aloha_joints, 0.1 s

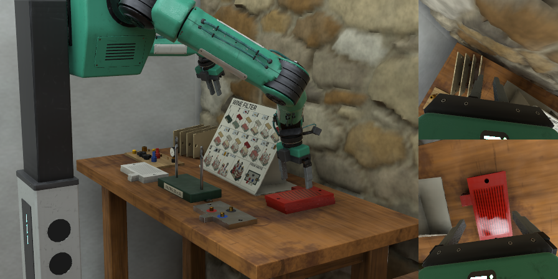R joints 55 32 -89 79 -126 62 55, 621 -190 902, 17 0 -98, 1 -100 0, 110. L joints 53 49 -53 73 50 -69 38, 743 485 1092, 39 14 -91, 33 -95 -1, 24. Torso joints 897. Base. Camera -638 -1700 1457, 51 83 -21, 85 -53 0
[0.918, 0.852, -0.932, 1.267, 0.876, -1.206, 0.665, 0.22, 0.962, 0.563, -1.554, 1.377, -2.199, 1.074, 0.965, 1.00, 0.897, 0.000, 0.000, 0.000]

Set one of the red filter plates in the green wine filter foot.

[0.873, 0.839, -0.954, 1.159, 0.868, -1.067, 0.639, 0.22, 0.962, 0.563, -1.554, 1.376, -2.199, 1.074, 0.965, 1.00, 0.897, 0.000, 0.000, 0.000]
